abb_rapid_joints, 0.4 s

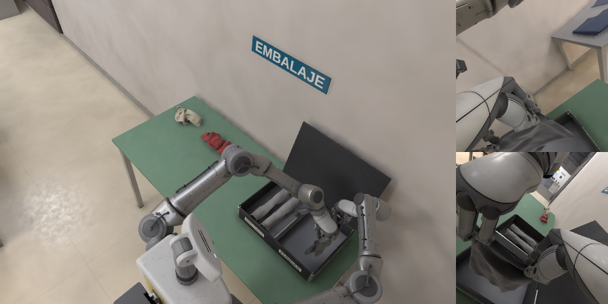R joints 84 48 -69 66 122 -71 -59, 755 -175 307, 4 0 -100, 0 100 0, 1, tips 17 41 135, 25 56 136, 7 60 135, -11 52 131. L joints 119 19 -131 78 15 28 95, 625 -176 309, 7 0 -100, 1 100 0, 0, tips 17 -39 136, 26 -55 136, 7 -56 136, -11 -51 132. Torso joints 793. Base. Camera -150 -367 1603, 47 47 -75, 72 -69 2
T_ROB_R: MoveAbsJ [83.6,47.9,-69.1,66.3,121.8,-71.2,-59.2], vmax, fine, tool0;
T_ROB_R: g_MoveTo 1.4;
T_ROB_R: Set_thumb [16.9,40.6,134.7];
T_ROB_R: Set_index [24.6,56.5,136.0];
T_ROB_R: Set_middle [6.6,59.9,135.4];
T_ROB_R: Set_ring [-11.2,51.9,131.5];
T_ROB_L: MoveAbsJ [119.3,19.3,-131.1,78.2,15.0,28.1,94.6], vmax, fine, tool0;
T_ROB_L: g_MoveTo 0.3;
T_ROB_L: Set_thumb [16.5,-39.1,135.5];
T_ROB_L: Set_index [26.2,-55.1,136.0];
T_ROB_L: Set_middle [7.4,-56.0,136.4];
T_ROB_L: Set_ring [-11.3,-51.4,131.6];
Set_torso [792.9];
Set_base [0.0,0.0,0.0];

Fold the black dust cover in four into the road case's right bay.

T_ROB_R: MoveAbsJ [83.6,47.8,-69.1,66.1,121.8,-71.3,-59.3], vmax, fine, tool0;
T_ROB_R: g_MoveTo 0.0;
T_ROB_R: Set_thumb [18.9,63.6,125.8];
T_ROB_R: Set_index [22.1,44.1,130.9];
T_ROB_R: Set_middle [6.2,53.1,132.3];
T_ROB_R: Set_ring [-11.1,51.2,131.2];
T_ROB_L: MoveAbsJ [119.3,19.2,-131.1,78.2,15.0,28.1,94.7], vmax, fine, tool0;
T_ROB_L: g_MoveTo 0.0;
T_ROB_L: Set_thumb [19.1,-63.6,126.4];
T_ROB_L: Set_index [21.8,-41.3,130.8];
T_ROB_L: Set_middle [6.3,-47.7,132.4];
T_ROB_L: Set_ring [-11.3,-52.1,131.6];
Set_base [0.0,0.1,0.0];
